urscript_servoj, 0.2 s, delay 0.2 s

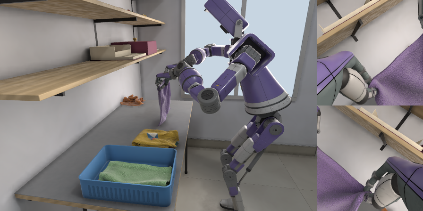R joints 114 64 -102 130 19 -49 80, 530 -144 279, 44 13 -89, 85 26 46, 0, tips 16 41 123, 23 55 125, 7 45 62, -10 43 56. L joints 64 41 -45 126 23 -68 44, 535 77 265, 39 -17 -91, -86 29 -42, 0, tips 15 -40 123, 17 -55 124, 6 -45 63, -10 -43 56. Torso joints 454. Base. Camera 262 1302 569, 21 -92 -32, -98 -21 -3
servoj([1.9871, 1.1147, -1.7847, 2.2618, 0.3282, -0.8613, 1.3882]) # right
rq_move(255) # right
set_thumb([0.016, 0.041, 0.123]) # right
set_index([0.023, 0.055, 0.125]) # right
set_middle([0.007, 0.045, 0.062]) # right
set_ring([-0.010, 0.043, 0.056]) # right
servoj([1.1208, 0.7166, -0.7778, 2.1969, 0.3988, -1.1857, 0.7705]) # left
rq_move(255) # left
set_thumb([0.015, -0.040, 0.123]) # left
set_index([0.017, -0.055, 0.124]) # left
set_middle([0.006, -0.045, 0.063]) # left
set_ring([-0.010, -0.043, 0.056]) # left
set_torso([0.454])
set_base([0.000, 0.000, 0.0000])

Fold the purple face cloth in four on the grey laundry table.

servoj([1.9895, 1.0953, -1.7804, 2.2722, 0.3479, -0.9230, 1.4004]) # right
set_thumb([0.017, 0.056, 0.116]) # right
set_index([0.020, 0.038, 0.117]) # right
set_middle([0.007, 0.045, 0.063]) # right
set_ring([-0.010, 0.042, 0.056]) # right
servoj([1.1283, 0.7142, -0.7705, 2.2593, 0.3457, -1.2878, 0.8094]) # left
rq_move(254) # left
set_thumb([0.017, -0.054, 0.118]) # left
set_index([0.019, -0.039, 0.117]) # left
